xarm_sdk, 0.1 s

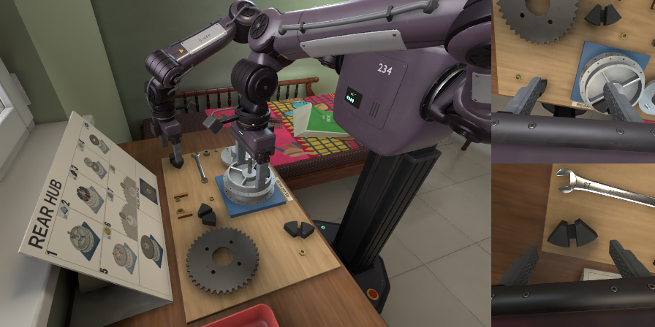R 622 -263 70, 0 0 -100, -31 95 0, 96. L 465 51 190, 0 0 -100, 12 -99 0, 85. Base. Camera 633 459 552, -28 -74 -61, -94 34 2
right.set_servo_cartesian([622.4, -262.6, 70.3, 179.9, 0.1, -162.1])
right.set_gripper_position(742)
left.set_servo_cartesian([464.6, 51.4, 189.6, 179.9, 0.1, 7.0])
left.set_gripper_position(653)
base.move(0.0, 0.0, 0.0)

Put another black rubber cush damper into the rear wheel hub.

right.set_servo_cartesian([622.5, -262.6, 70.5, 179.9, 0.1, -162.1])
left.set_servo_cartesian([505.3, 97.4, 188.6, 180.2, 0.0, 9.8])
base.move(0.1, 0.0, 0.0)
